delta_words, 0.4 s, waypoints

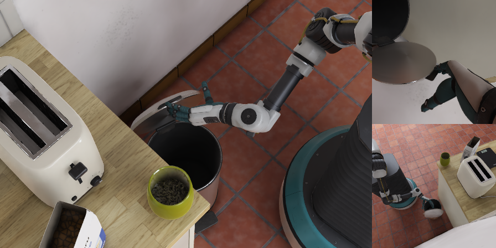R 6 1602 792, -48 24 84, -81 24 -53, 96, tips 15 -12 123, 21 106 124, 3 105 125, -12 107 121, -28 104 102. Camera 2236, 0 91 40, 100 0 0

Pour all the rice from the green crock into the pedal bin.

R left 25 up 4 away 47 tipnear 6 cw 13 tipleft 5t500500500i500500500m501501500r500499500
